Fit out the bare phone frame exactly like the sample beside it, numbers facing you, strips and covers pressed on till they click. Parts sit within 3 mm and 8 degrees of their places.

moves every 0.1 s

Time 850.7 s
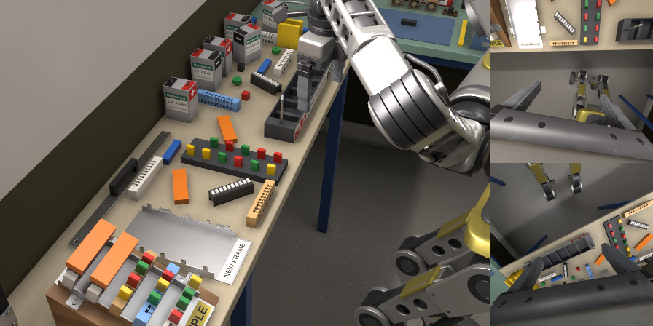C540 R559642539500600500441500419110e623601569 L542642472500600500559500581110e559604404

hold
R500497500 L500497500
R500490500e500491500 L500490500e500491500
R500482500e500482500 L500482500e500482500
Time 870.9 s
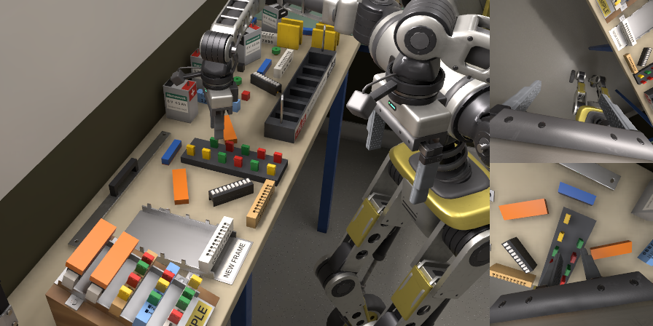C540 R491697517496600499478500598034e524636587 L558628401500600500470500595110e623590375

R497501563500522505500
R497501563500522506500
R497502564501522506500
R497502564502522505500
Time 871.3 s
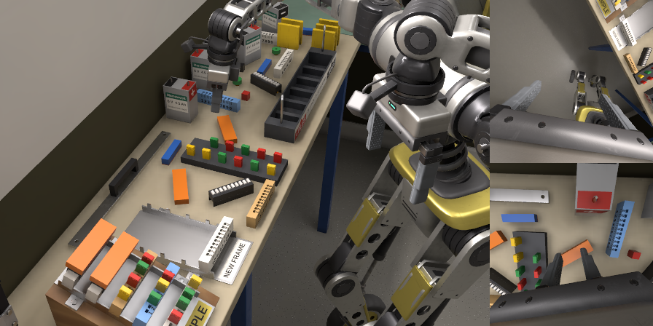C540 R490697548487599502515500599034e544637602 L558628401500600500470500595110e623590375

R497503561502521505500
R498505556502520505500
R499509542501515504500
R499515524501508502500
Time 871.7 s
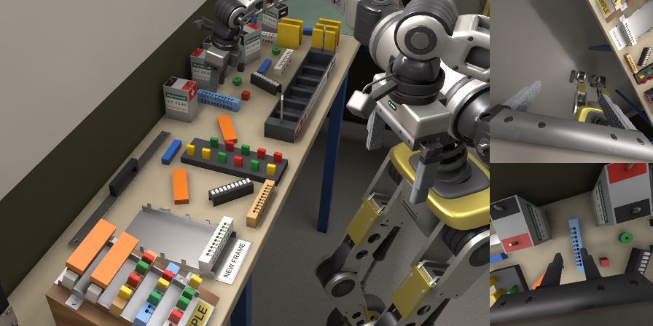C540 R490699571481598508542500591034e558638609 L558628401500600500470500595110e623590375

R499515510501503500500
R500508502
hold
R500500499
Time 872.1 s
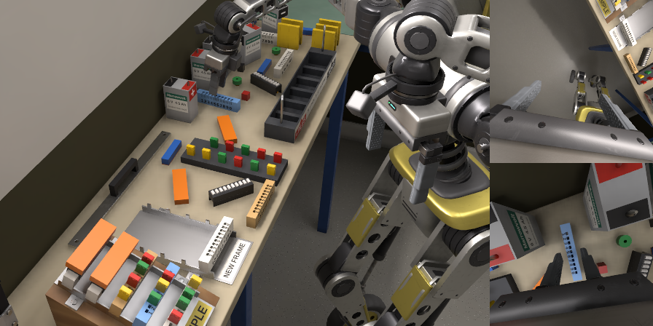C540 R490703574482598509545500589034e559638609 L558628400500600500470500595110e623590375

hold
hold
hold
R500507499
R500515499
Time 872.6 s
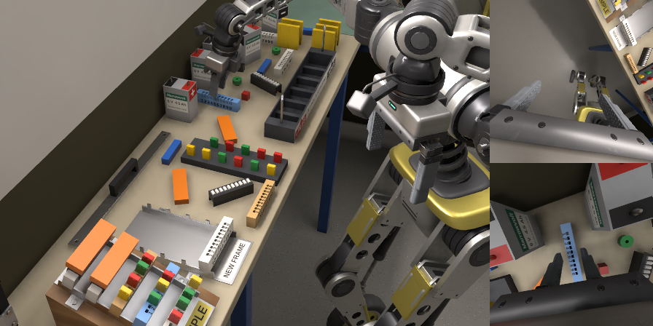C540 R490705574482598509545500589034e558638609 L558628400500600500470500595110e623590375

R500519500
R500519500
R500516500
R500511500
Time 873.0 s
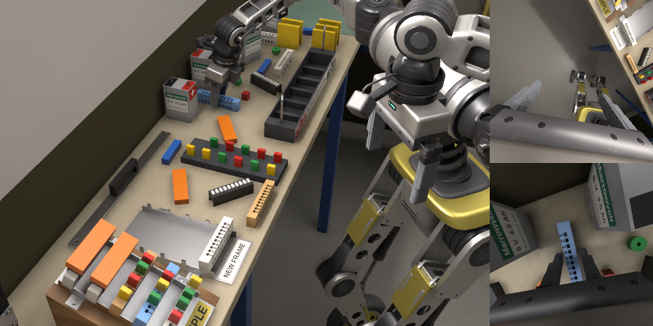C540 R490713574482598510545500589034e557638608 L558628401500600500470500595110e623590375

R500505500
R501502500
hold
hold
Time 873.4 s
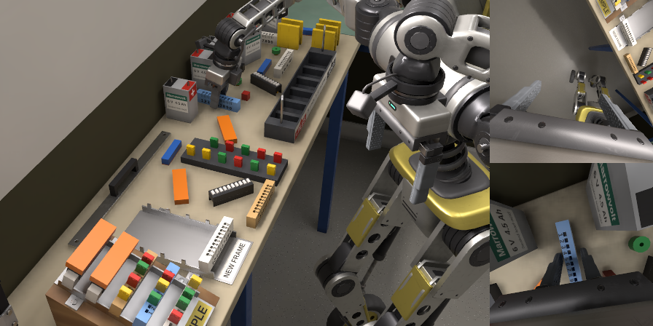C540 R490714574482598509545500589034e556639608 L558628400500600500470500595110e623590375

R500500500500500501466
hold
R500500500500500500500
hold
R500497500
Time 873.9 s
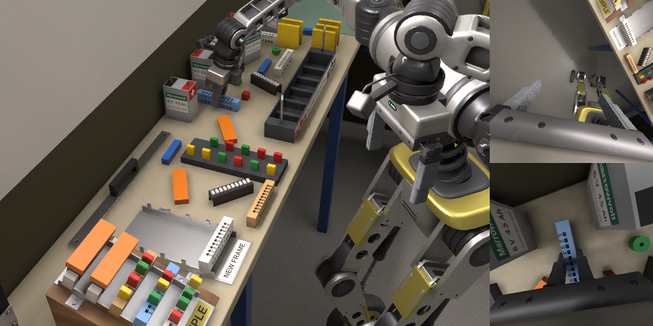C540 R490714574481598509545500589019e557639608 L558628400500600500470500595110e623590375

R501486497500499500500
R503474491500497500500
R510470473500492500500
R517474455500487500500
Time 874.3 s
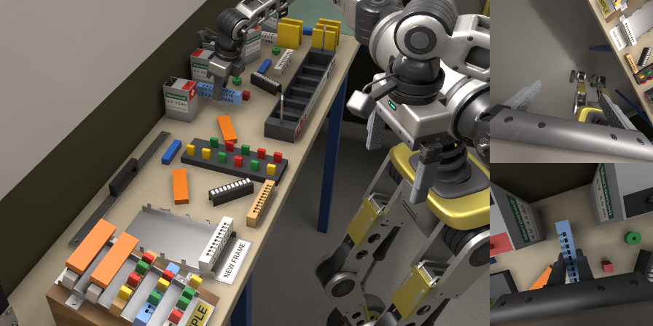C540 R492705568480598508540500592019e558638608 L558628401500600500470500595110e623590375

R519481445500483500500
R519487441500481499500
R518491439500481499500e464497484 Le499500500
R515494438500480500500
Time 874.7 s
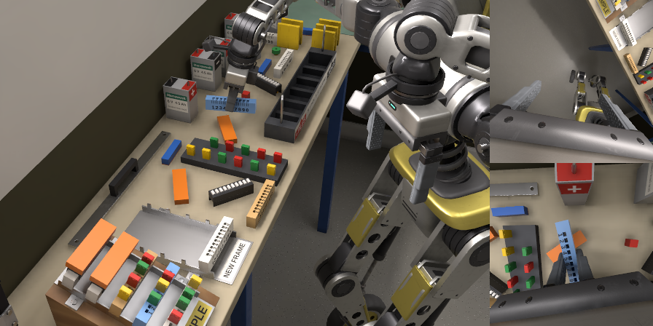C540 R500698543479598503514500599019e546638604 L558628401500600500470500595110e623590375

R512495438500479500500
R511498437499479499500
R507498436499479500500
R504499436499478500500e457495452
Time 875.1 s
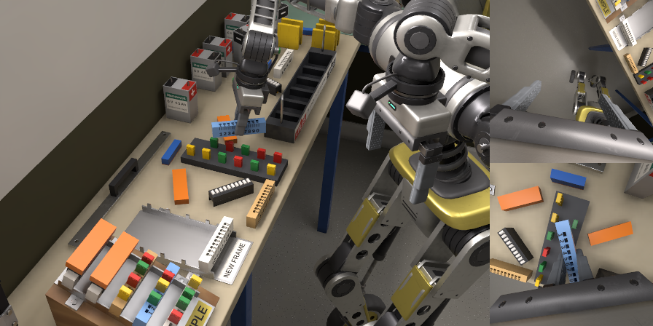C540 R503697519479598498486499599019e526636589 L558628401500600500470500595110e623590375

R501500436500477500500e461494449
R497499436500476500500e467496447
R493500436499476500500e474498446
R489501437499476500500 Le500501500
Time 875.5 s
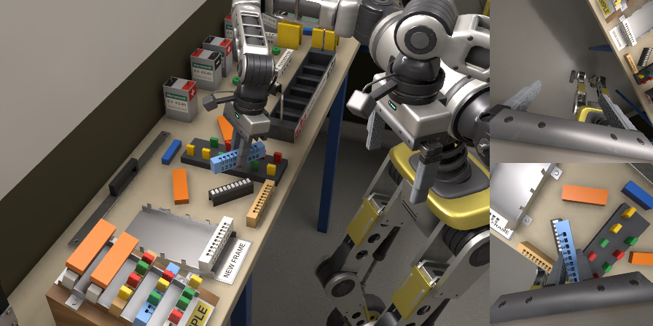C540 R502697488482598490449499586019e510634565 L558628400500600500470500595110e623590375

R483500438499476500500
R479500440499475500500
R475503442500475500500
R471503444499476501500
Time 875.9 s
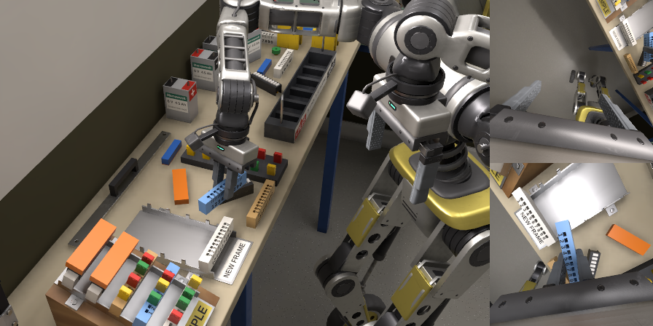C540 R494697462488598485422500562019e505635542 L558628401500600500470500595110e623590375

R470504450499478501500
R472507460499481500500
R480512475499488500500
R489517489500494501500
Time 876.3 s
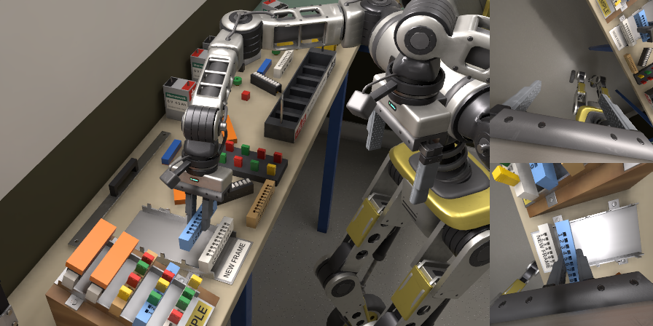C540 R483701445493598481408501539019e506639525 L558628400500600500470500595110e623590375

R495512497
R498505500
hold
hold
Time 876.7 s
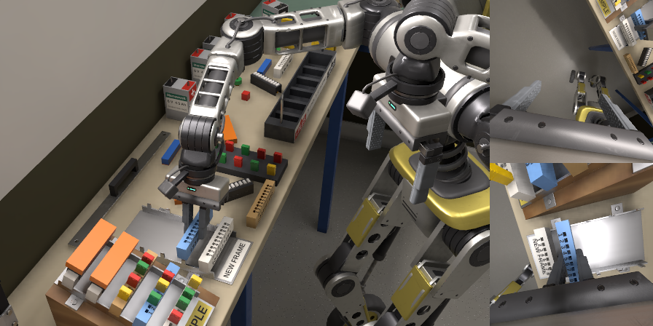C540 R482704444492598481407500537019e506641523 L558628400500600500470500595110e623590375

hold
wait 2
R500502501499500500500
R499505501
R499507500
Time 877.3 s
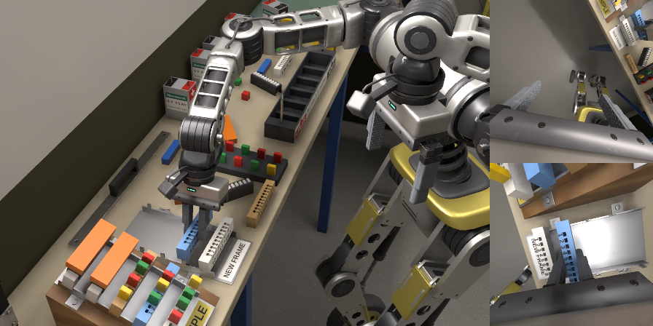C540 R482705444492598480407500537019e506642524 L558628401500600500470500595110e623590375

R500509499
R500511500
R500513500
R500512499
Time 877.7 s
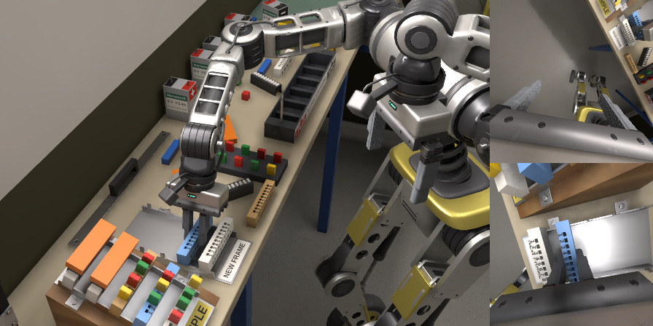C540 R482708444492598480407500537019e506644523 L558628401500600500470500595110e623590375

R499514500
R499516500
hold
R499510500
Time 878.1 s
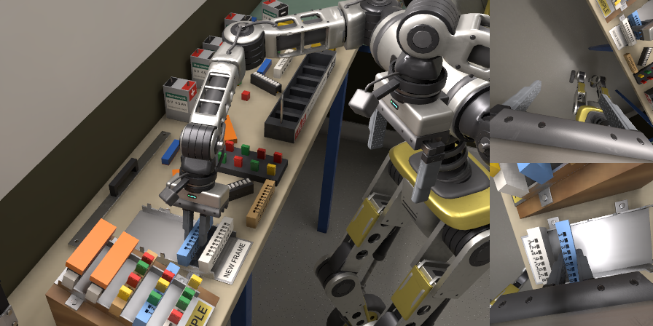C540 R482709444492598480407500537019e507644523 L558628401500600500470500595110e623590375

R499504500
R500501501
R500498501
hold
hold
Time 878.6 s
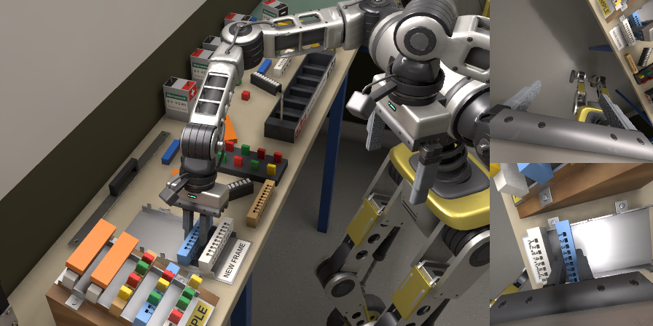C540 R482709444492598480407500537019e506644523 L558628400500600500470500595110e623590375

R500498501500500500515
hold
hold
R500499500
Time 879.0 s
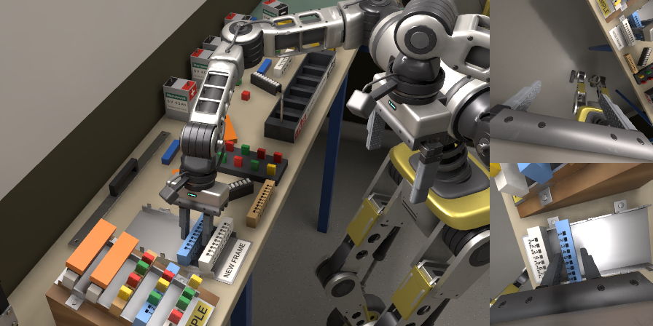C540 R482708444492598480407500537034e506644524 L558628401500600500470500595110e623590375

R500498500
R500488500
R502477502
R514477513503500499500
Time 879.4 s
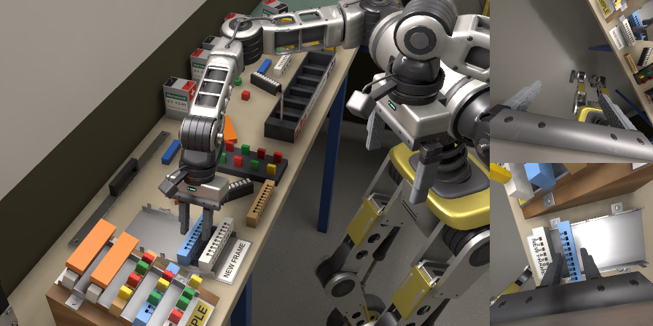C540 R482703444492598480407500537034e506641525 L558628400500600500470500595110e623590375

R528485526505500498500
R537493534507500497500
R541498537507500497500
R542501537508500497500
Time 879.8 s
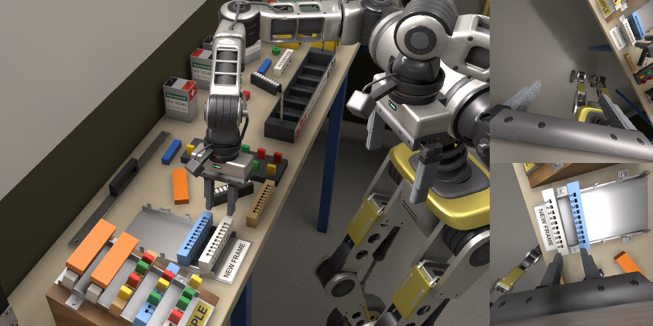C540 R497699457495599488407500537034e505637535 L558628401500600500470500595110e623590375

R541501537508500496500
R539503535507500496500
R533506530506500497500
R521512519504500498500
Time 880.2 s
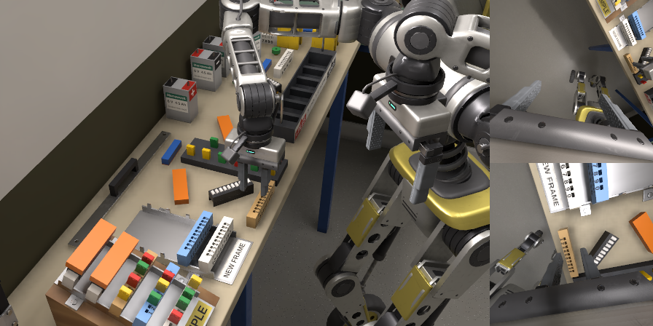C540 R513700471499600498407500537034e505636544 L558628401500600500470500595110e623590375

R510516508
R503512502501500499500
hold
hold
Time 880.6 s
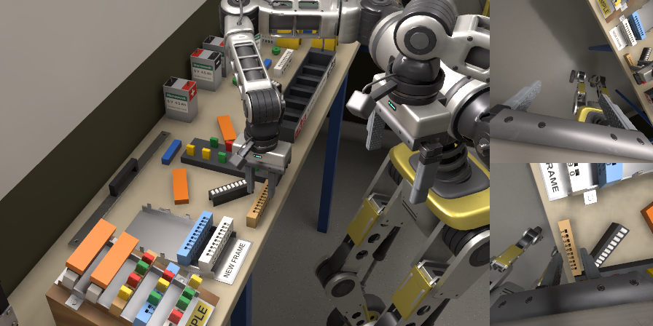C540 R515704474500600500407500537034e505638544 L558628400500600500470500595110e623590375

hold
hold
R500508500
R500515500
R500519500
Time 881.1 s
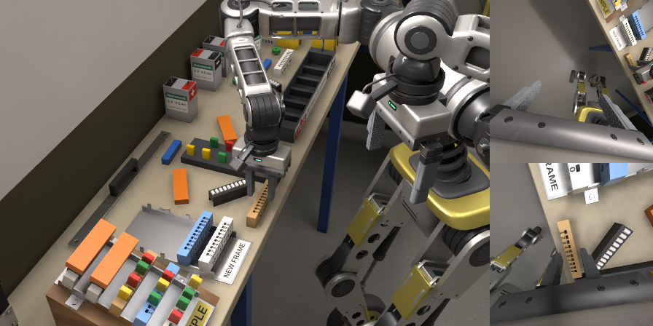C540 R515706474500600500407500537034e505639544 L558628400500600500470500595110e623590375

R500518499
R500516500
R500511500
R500506500
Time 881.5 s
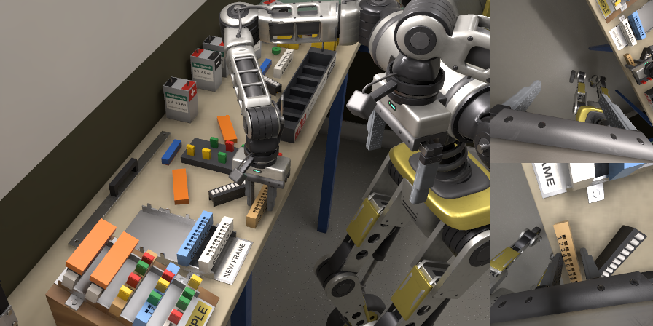C540 R515714473500600500407500537034e505643543 L558628400500600500470500595110e623590375

hold
hold
hold
R500499500500500501466
hold
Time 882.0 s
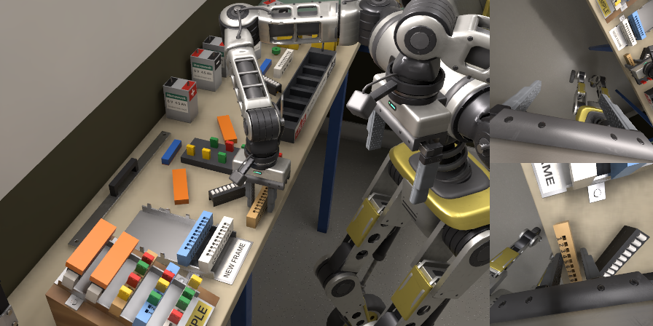C540 R515714473500600500407500537033e505643543 L558628401500600500470500595110e623590375

R500500500
hold
R500494500
R499481500
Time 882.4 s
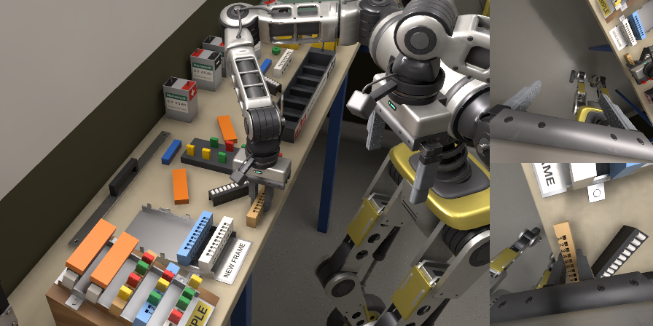C540 R515714473500600500407500537019e505643543 L558628401500600500470500595110e623590375

R493469496e499481499
R484461490e499477494 Le499500500
R473464483
R462475477
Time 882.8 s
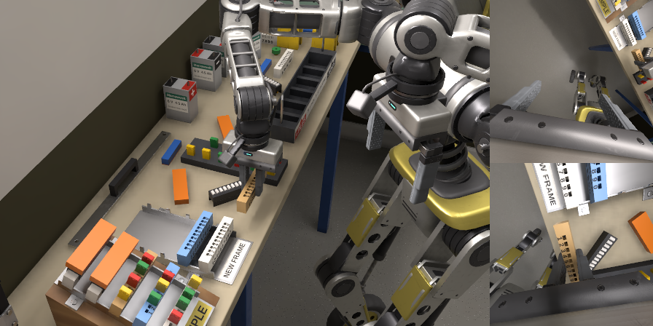C540 R509699470499600500407500537019e505635541 L558628401500600500470500595110e623590375

R456487474
R453494473500500500500
R453499472
R453503472
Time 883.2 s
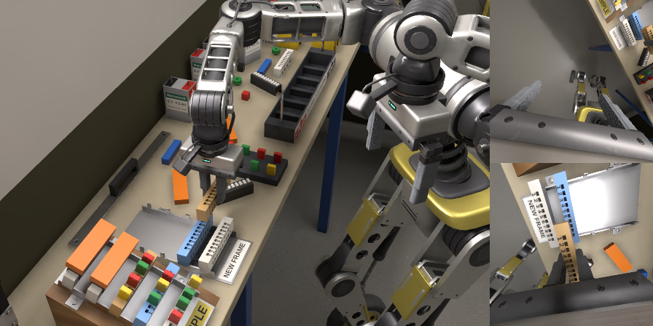C540 R489695458501600500407501537019e505635528 L558628401500600500470500595110e623590375

R455507473
R460513477
R472518484
R487522493
